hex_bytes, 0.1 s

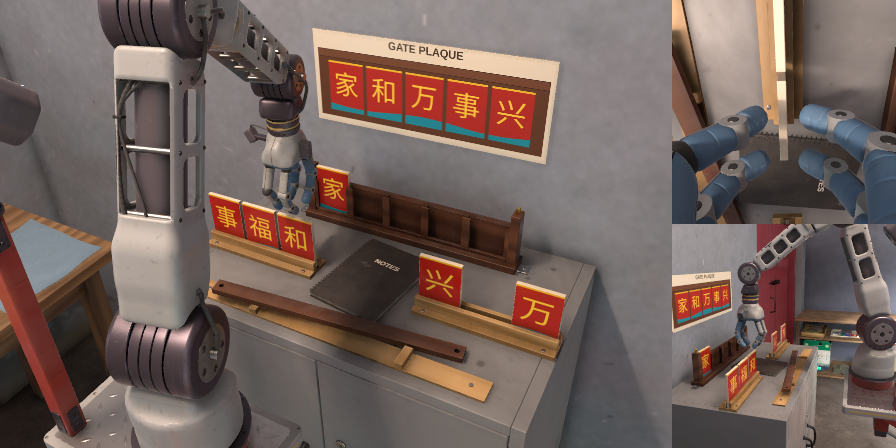R -122 679 1079, 0 100 0, 51 -1 86, 22, tips 18 -19 146, 18 19 147, -18 19 146, -18 -19 147. Base. Camera 837, -3 56 82, 100 6 0

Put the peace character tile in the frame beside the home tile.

8007FE839800800800D458008008008007F480080080080080080C800800800800
